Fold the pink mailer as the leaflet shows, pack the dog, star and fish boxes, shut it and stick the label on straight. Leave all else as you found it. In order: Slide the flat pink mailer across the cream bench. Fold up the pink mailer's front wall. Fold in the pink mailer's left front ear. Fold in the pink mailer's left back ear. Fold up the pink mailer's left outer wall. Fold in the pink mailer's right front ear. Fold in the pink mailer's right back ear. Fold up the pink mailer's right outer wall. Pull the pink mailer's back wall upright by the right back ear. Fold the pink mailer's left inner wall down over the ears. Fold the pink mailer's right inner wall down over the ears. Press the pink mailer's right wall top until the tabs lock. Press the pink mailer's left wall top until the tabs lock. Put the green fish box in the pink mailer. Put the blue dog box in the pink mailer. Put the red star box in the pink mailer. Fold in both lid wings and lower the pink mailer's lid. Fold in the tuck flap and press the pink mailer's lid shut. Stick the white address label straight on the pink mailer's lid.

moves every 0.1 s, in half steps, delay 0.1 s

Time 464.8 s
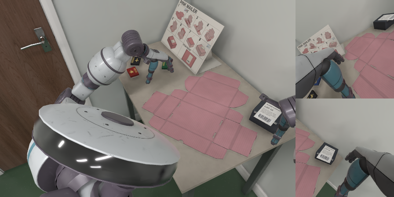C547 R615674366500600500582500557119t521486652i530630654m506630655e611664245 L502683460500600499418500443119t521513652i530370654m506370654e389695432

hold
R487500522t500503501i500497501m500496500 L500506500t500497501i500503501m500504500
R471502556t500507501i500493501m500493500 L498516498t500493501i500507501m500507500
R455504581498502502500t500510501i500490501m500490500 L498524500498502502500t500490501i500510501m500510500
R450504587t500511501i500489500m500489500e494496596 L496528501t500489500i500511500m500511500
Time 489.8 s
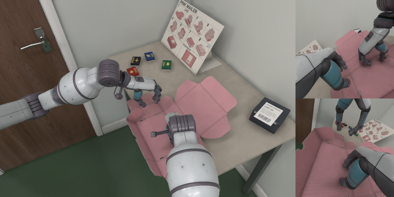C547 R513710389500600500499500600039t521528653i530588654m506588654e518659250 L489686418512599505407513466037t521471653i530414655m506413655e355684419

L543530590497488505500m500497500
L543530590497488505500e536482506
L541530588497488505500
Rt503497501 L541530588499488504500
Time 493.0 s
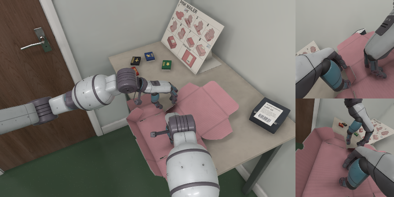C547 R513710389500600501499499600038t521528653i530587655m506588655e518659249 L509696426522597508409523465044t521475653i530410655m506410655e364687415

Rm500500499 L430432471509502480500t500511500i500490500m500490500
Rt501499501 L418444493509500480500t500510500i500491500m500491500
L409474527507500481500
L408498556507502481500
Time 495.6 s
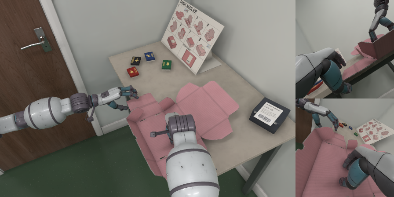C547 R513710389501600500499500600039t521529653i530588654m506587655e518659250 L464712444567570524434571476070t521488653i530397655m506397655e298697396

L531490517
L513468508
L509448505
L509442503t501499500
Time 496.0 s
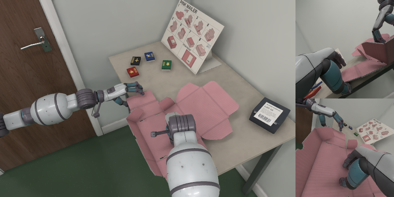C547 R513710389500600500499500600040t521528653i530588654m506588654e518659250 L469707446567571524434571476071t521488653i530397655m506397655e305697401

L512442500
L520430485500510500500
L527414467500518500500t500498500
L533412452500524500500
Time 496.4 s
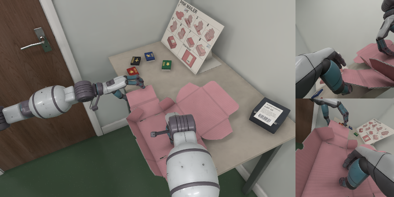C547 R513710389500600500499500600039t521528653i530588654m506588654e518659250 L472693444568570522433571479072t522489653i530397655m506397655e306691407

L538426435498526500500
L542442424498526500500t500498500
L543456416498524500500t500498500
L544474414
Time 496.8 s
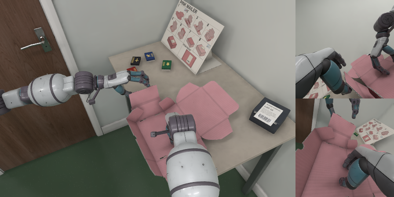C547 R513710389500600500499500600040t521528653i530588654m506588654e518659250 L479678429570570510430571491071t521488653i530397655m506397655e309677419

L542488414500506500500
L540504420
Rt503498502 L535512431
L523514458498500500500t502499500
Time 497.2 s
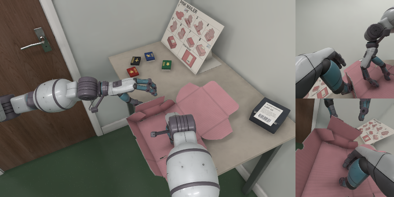C547 R513710389500600500499500600040t521528653i530588654m506588654e518659250 L487675412571570507430571494070t520487653i530397655m506397655e319683417

L508508489
Rt503497501m500499501 L485498541
L467494582t503500500
L460498600
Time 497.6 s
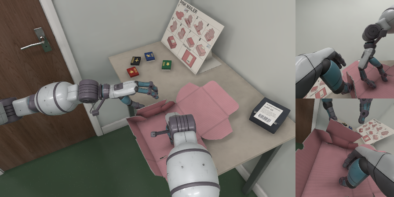C547 R513710389500600500499500600039t521529654i530588654m506588654e518659250 L487675413571570507430571494069t521486653i530397655m506397655e321686416

L464504591498500502500
L478476577498500514500t501501500e479414546
L490442562496500527500t500501500e511424545
Rt504497500 L498448535498500523500t499501500e517456528
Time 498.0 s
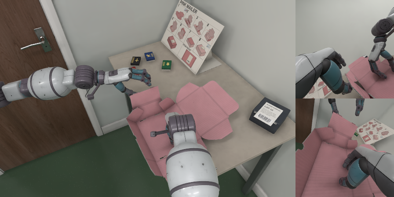C547 R513710389500600500499500600039t521528654i530588654m506587655e518659250 L480672430567574506426567493070t523487653i530397655m506397655e311669425

hold
hold
L503502504
Rt503497501m500501500
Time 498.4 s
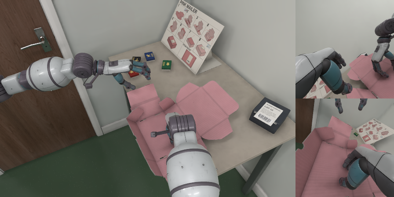C547 R513710389500600500499500600039t522528653i530588654m506587655e518659249 L479667433561579505421561493070t522487653i530397655m506397655e314664428

L506500499500502502500t500498500i500501500m500502500
L515482483502512510500t500494500i500505500m500505500
L527464465505522519500t500491500i500508500m500509500
L537466451508528523500t499489500i500510500m500511500
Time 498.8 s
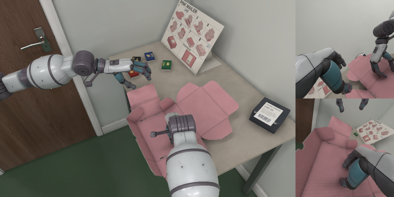C547 R513710389500600500499500600039t521528653i530588654m506588655e518659249 L480664430558582503418558498064t522484653i530400655m506400655e315662429

L541488443506528523500t499489500i500511500m500511500
L545504440506528523500t500497500i500503500m500501500
L545510440506530523500t501485498i500511498m500505499
Rt503497502 L543520444506530523500t500501500i500503500m500502500
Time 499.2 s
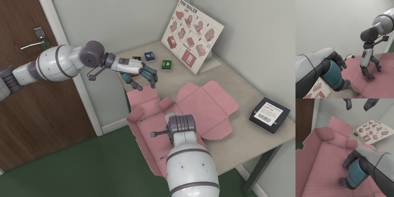C547 R513710389500600500499500600039t521528653i530588654m506588655e518659249 L488662417544590498412543519045t521474653i530409655m506409655e330656434

L542534448506528523500t500499500i500502500
L538550461506528523500t500495499i500504499m500503499
R500528498t503494501i500502500m500502500 L532560474506528523500t500501500i500499500m500501500
R499504494t503493501e502498486 L526570488508528523500
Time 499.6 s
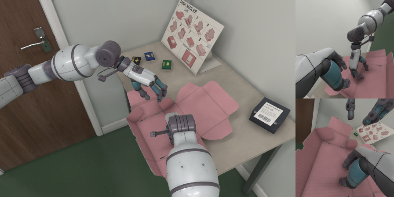C547 R513710389500600500499500600039t521529654i530588654m506588655e518659250 L494670407528596495412527539034t522468652i530415654m506413654e348656435

R502478486504502501500t502500500i500499500m500497500e506488475 L524576496508530523500m500499501
R509472456510514498500t500504500i500496500m500495500e506492436 L518576501508530523500t500502501
R516478422513528496500t498507499 L514574500506528523500
R516494398513534494500t498503499i500499500m500499500 L513578496507522519500
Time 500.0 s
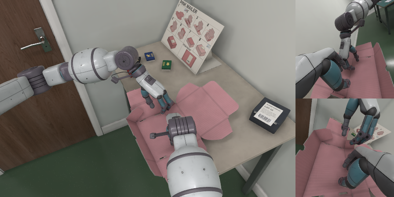C547 R514706384501600504505496600037t523529654i530587654m506586655e519657244 L498685407511599496420511559039t521472653i530413655m506412655e362657433

R518496398513536494500t499508498i500497499m500497499 L515586495506516513500
R517498404511536494500t499501500i500499500m500499500 L512598498503510508500e525526482
R513498407512534496500t500502500 L510602500501504504500e512530484
R501492409511534494500t501506498i500495499m500497499 L506578499
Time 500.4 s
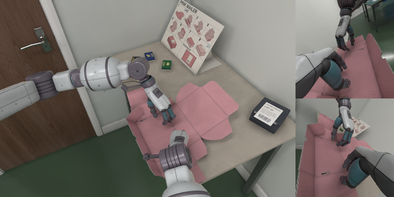C547 R518705363508599512530486594030t521534653i530585654m506584654e516659220 L500704406502600498426502567039t521472653i530413655m506412655e371661429

R487486411511536494500t500499500i500499500m500501500 L502548498
R467478422511536494500m500501500e474502431 L500522500
R451478435509534494500 L498522500
R438484454509534494500
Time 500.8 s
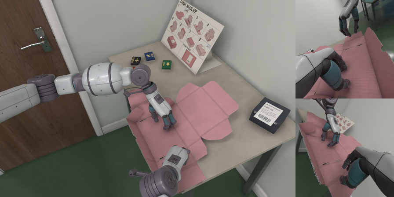C547 R514701346515597519552476582030t521534653i530583654m506584654e511660201 L501710405501600499426501567040t521472653i530413655m506412655e372664427

R428498469509536494500 Lt501499500
R425520490509536494500
R434536505509534494500e473586555
R459530511506522497500
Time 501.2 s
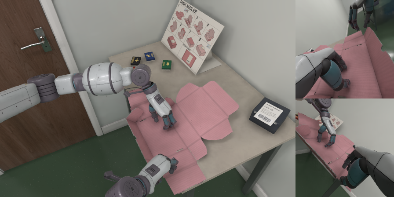C547 R499701340524594522569467564031t521533653i530584654m506584654e505669200 L501710406501600500426501567039t521472653i530413655m506412655e372664427

R485514509
R499506504
L500520500
hold
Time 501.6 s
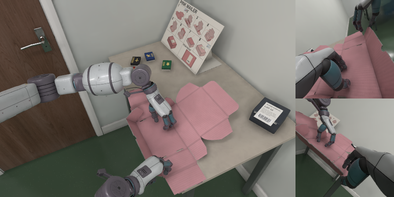C547 R496703341527594522573465559031t521533653i530584654m506584654e503677205 L501710406501600500426501567039t521472653i530413655m506412655e372664427

Lt501499501i500499500
R503504504
R505506505
hold
hold
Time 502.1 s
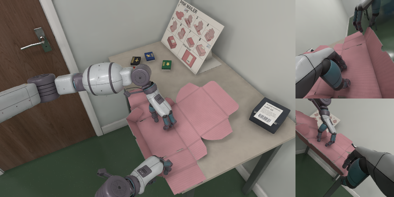C547 R496704342527594522573466559031t521533653i530584654m506584654e503677206 L501710406501600500426501567039t521472654i530412655m506412655e372664427

Lt501499500
hold
R503506504498502502500 L500522500i500501500
R505516515491510510500 L500530500
R508524525487516518500 L500538500
R509530531484518523500
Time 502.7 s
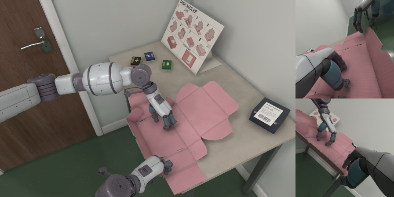C547 R496705342525595519575469558031t521533653i530584654m506584654e503678208 L501710406501600500426500567039t521472653i530412655m506412655e372664427

R517524532483518521500t500497500i500503500m500502500
R545500537490512514500e515496552
R570476541m500502500
R573470547
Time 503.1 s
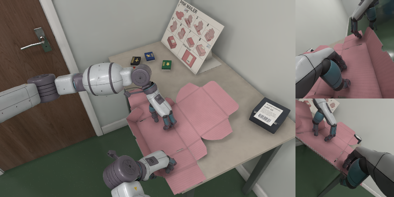C547 R499709348513599508585485551035t521530653i530586654m506585654e504682221 L501710406501600500426500567040t521472653i530412654m506412655e372664427

R553478550 L498538500
R530474560 Lt502498500
R507466566e512492571
R480464564e509494580
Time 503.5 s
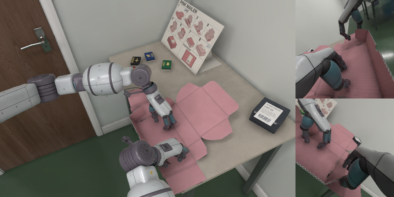C547 R510702358512599508585486550038t521528653i530586654m506586654e507679230 L501710406501600500426500567040t521472653i530413654m506412655e372664427

R459468559t501502500e501502579
R443486550e490512573
R440504540 Lt502497500
R442522528 Li500500501
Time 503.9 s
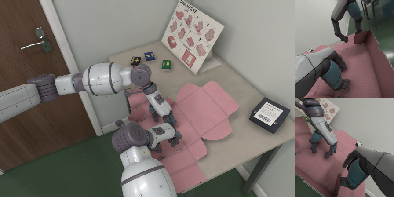C547 R503696369512599508585485550036t521530653i530587654m506586654e508679246 L501710406501600500426501567040t521472653i530412654m506412655e372664427

R453526520t502500500
R475520510
R500502502 Li500499500
R529470489t501499501
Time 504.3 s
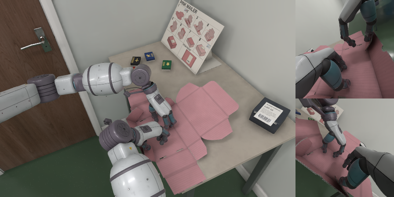C547 R492699373513599508585485550035t522531653i530587654m506586654e504684252 L501710406501600499426501567039t521472653i530413655m506412655e372664427

R554442481t500498501e529460479 Lt502497501
R582436491
R590450503t499499500
R562476508
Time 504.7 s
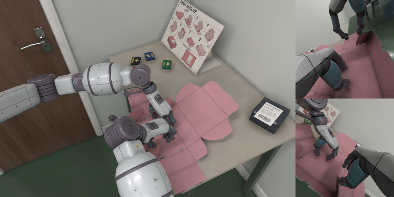C547 R502689370513599508585485550037t522529654i530587654m506586654e509677249 L501710406501600500426501567039t521472653i530412655m506412655e372664427

R525494506
hold
hold
hold
